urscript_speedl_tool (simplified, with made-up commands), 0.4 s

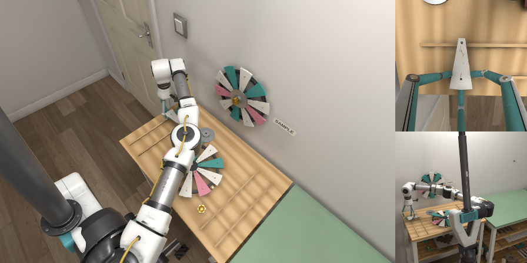R -141 838 681, 4 100 -1, -97 3 -23, 45, tips 0 -29 199, 25 15 199, -25 14 199. Camera 867, 0 83 56, 100 -1 0

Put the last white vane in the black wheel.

speedl(in_tool([0.193, -0.026, -0.022, 0.00, 0.00, 0.32]), a=5)
rq_move(210)
set_thumb([0.000, 0.000, 0.000])
set_index([0.001, -0.002, 0.000])
set_middle([0.000, 0.000, 0.000])
